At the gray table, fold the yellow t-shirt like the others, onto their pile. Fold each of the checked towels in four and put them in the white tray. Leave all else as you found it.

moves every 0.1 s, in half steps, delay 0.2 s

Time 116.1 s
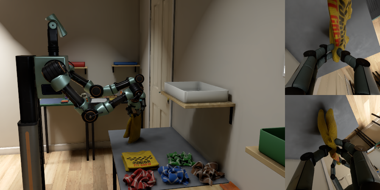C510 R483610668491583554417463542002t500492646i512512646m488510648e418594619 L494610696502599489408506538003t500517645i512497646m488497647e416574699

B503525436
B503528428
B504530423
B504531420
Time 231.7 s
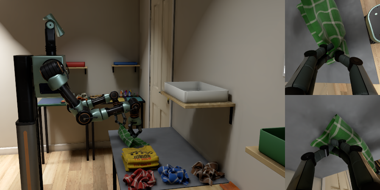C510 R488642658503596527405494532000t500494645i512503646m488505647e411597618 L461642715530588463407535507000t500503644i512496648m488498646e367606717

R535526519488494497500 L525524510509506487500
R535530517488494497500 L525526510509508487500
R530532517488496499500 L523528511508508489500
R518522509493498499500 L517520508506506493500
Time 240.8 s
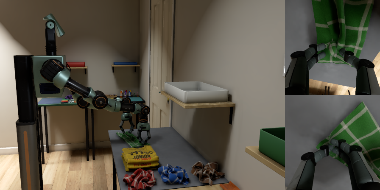C510 R501657664502600505403500526000t500494645i512503646m488505647e431575628 L469655716503599490411498455030t500524645i512477646m488477646e388596708

Lt500496500i500504500m500504500
Lt500496500i500504500m500504500
Lt500496500i500504500m500504500
Lt500496500i500504500m500504500
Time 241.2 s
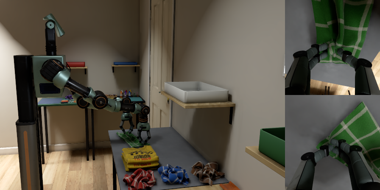C510 R501657664502600505403500526000t500494645i512503646m488505647e431575628 L469655716503599490411498455021t500520645i512481646m488481646e388596708

Lt500496500i500504500m500504500
Lt500496500i500504500m500504500
Lt500496500i500504500m500504500
Lt500496500i500504500m500504500
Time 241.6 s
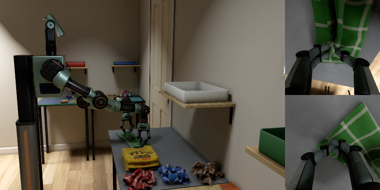C510 R501657664502600505403500526000t500494645i512503646m488505647e431575628 L469655716503599490411498455012t500515645i512486646m488486646e388596708

Lt500496500i500504500m500504500
Lt500496500i500505500m500504500
Lt500496500i500505500m500505500
Lt500496500i500505500m500505500
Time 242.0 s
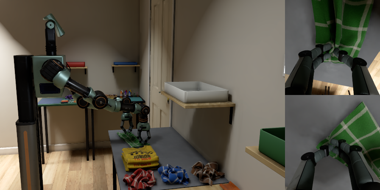C510 R501657664502600505403500526000t500494645i512503646m488505647e431575628 L469655716503599490411498455003t500510645i512490646m488490646e388596708

Lt500495500i500505500m500505500
Lt500495500i500506500m500505500
Lt500498499i500504499m500504499
L498498501t500487494i500511495m500510495
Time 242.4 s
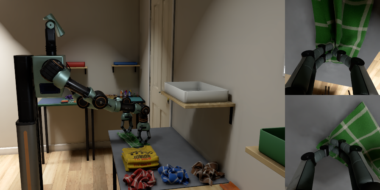C510 R501657664502600505403500526000t500494645i512503646m488505647e431575628 L469655716503599490411498455000t500508646i512494647m488494647e389596708

Lt500478488i500518491m500518491
Lt500472483i500522488m500522488
hold
hold
L497498499
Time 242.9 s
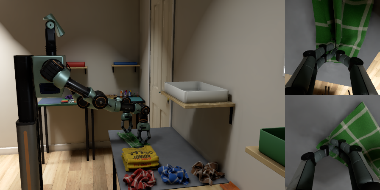C510 R501657664502600505403500526000t500494645i512503646m488505647e431575628 L469655716503599490411498455000t500505646i512496647m488496647e389596708

hold
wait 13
L495480504
L493460508
L492452511
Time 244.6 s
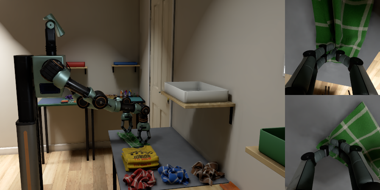C510 R501657664502600505403500526000t500494645i512503646m488505647e431575628 L469655716503599490411498455000t500505645i512496647m488497647e388596708

L489454510500504500500
L484456512502514499500
L481462511501522497500
L486476507501516497500
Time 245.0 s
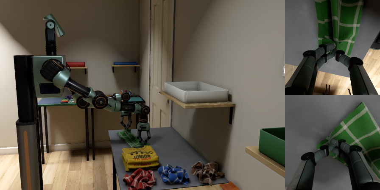C510 R501657664502600505403500526000t500494645i512503646m488505647e431575628 L467646719503599490410498457000t500505645i512496647m488497647e388596709

L495490503500508500500
hold
L499498498
hold
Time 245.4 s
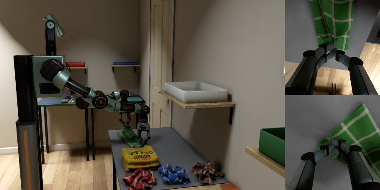C510 R501656664502600505403500526000t500494645i512503646m488505647e431575628 L465642720503599490406499466000t500505645i512496647m488497647e386597709

hold
hold
hold
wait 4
L488500497500494500500
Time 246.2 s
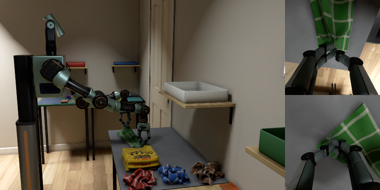C510 R501657664502600505403500526000t500494645i512503646m488505647e431575628 L465642720503599490406499466000t500505645i512496647m488497647e387597709

L475504494500486500500
L470510492499482503500
L474514492499480503500
L480518494501476502500
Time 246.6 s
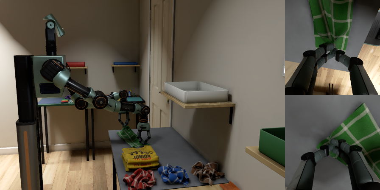C510 R501657664502600505403500526000t500494645i512503646m488505647e431575628 L462643719503599490408499460000t500505645i512496647m488497647e384598708

L487522495502474504500
L491524495502478504500
L494526496501482502500
L495528498
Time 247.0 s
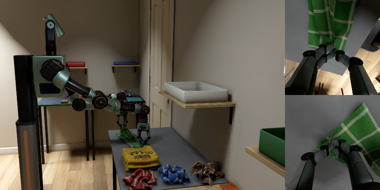C510 R501657664502600505403500526000t500494645i512503646m488505647e431575628 L459647718502600491416497446000t500505645i512496647m488498647e381600706

L497528499502496499500
L500530500
L503526501
L503514501
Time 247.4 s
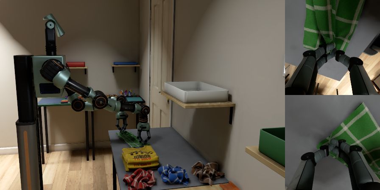C510 R501656664502600505403500526000t500494645i512503646m488505647e431575628 L458653718502600492420497440000t500505645i512496647m488498647e379601706

L500504500
hold
hold
Rt500523486i500483491m500479489 L501500502t500476486i500520489m500518490
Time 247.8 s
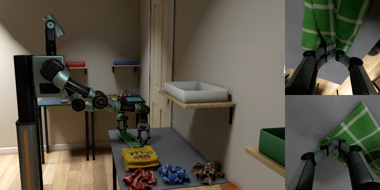C510 R501657664502600505403500526000t500494645i512503646m488505647e431575628 L459656718503600492420497440000t500504645i512496647m488498647e379601706

R499498498t500514491i500492494m500489493 L504500505t500487491i500511493m500508494
R501498497t500494498i500509499m500507498 L508498507t500508498i500491498m500489499
R501496497t500480501i500520501m500518500 L508498507t500521501i500482500m500482500
Rt500477502i500523502m500522501 L507498506t500526502i500477501m500474501
R499496498m500516501 L507498506i500482501
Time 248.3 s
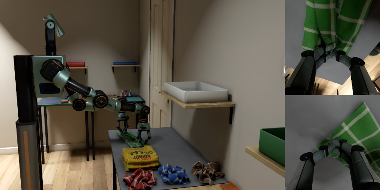C510 R502657664502600505403500526000t500492643i512508645m488508645e432574628 L460656719502600492420497440000t500508643i512492645m488493645e380600707

Rt500494500i500507500 L507498506t500508500i500491500m500490500
R498496496m500502500 L507498506m500497500
R498498496 L507498506
R499496498 L507498506500498500500
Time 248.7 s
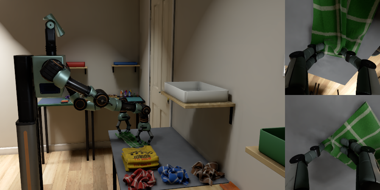C510 R502657664502600505403500526037t500472645i512526647m488526647e433573628 L462656720502600492420497440040t500530646i512472647m488472646e382600709

R499496498 L507498506
R499496498 L507496506500500500500
L505498506
L505498506
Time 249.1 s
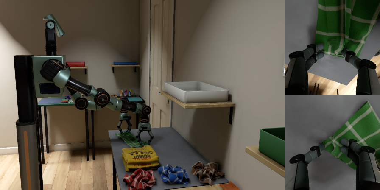C510 R503657664502600505403500526036t500473645i512526646m488526647e434571628 L464656722502600492420497440040t500529645i512472647m488472646e384598710

R496496497 L504498505
hold
hold
hold
